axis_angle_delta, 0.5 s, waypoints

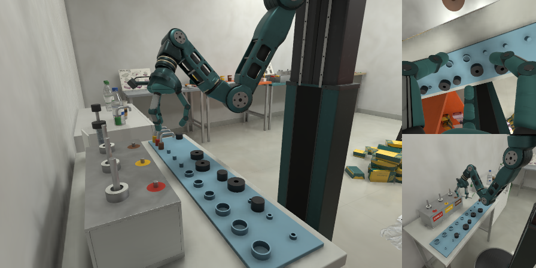R 468 -54 192, 2 -1 -100, -76 -65 -1, 72, tips 0 -45 152, 39 22 152, -38 22 152. Base. Camera 660 612 376, -40 -86 -31, -90 43 -4

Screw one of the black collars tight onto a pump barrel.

position: -11.1 0.7 -13.1; rotation: 0.03 0.07 1.00 14.7; gripper: 7.3; thumb: 0.0 0.0 0.0; index: 0.0 0.1 0.0; middle: 0.0 0.0 0.0
base: 0.0 0.0 0.0
